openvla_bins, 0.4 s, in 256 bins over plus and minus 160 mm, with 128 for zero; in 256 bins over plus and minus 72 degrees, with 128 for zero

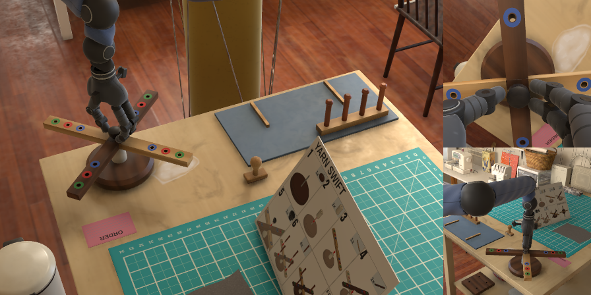R -288 -48 1696, 2 73 68, 86 33 -38, 34, tips 0 -29 176, 15 27 178, -15 28 178. Base. Camera 2163, -2 -73 -69

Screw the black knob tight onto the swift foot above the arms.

128 128 127 126 75 78 58 128 128 128 128 128 128 128 128 128 128 128 128
